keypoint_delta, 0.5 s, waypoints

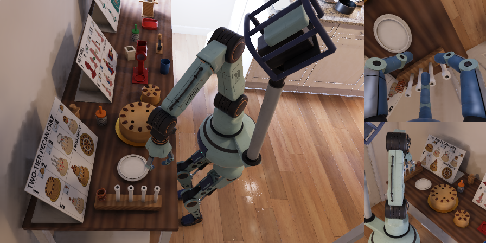R 35 988 644, 0 100 2, 44 2 -90, 42, tips 0 -33 146, 23 14 146, -23 14 146. Base. Camera 1181, 10 75 65, 99 -14 0

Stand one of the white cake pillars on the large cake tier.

R508517411496500500505499494t500501501i503502501m497502501
